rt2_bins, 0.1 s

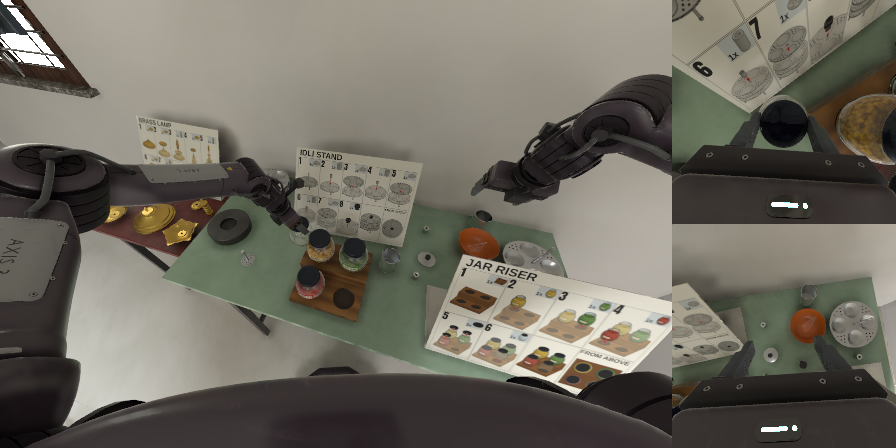R 510 -420 1092, 43 -19 -88, -40 -92 0, 86. L 612 98 882, 20 -30 -93, -84 -55 0, 65. Base. Head -3 52. Camera 133 -5 1484, 62 -3 -79, -5 -100 0

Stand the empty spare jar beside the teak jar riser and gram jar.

0 128 128 128 128 128 128 55 128 128 144 128 129 135 126 128 128 128 128 128
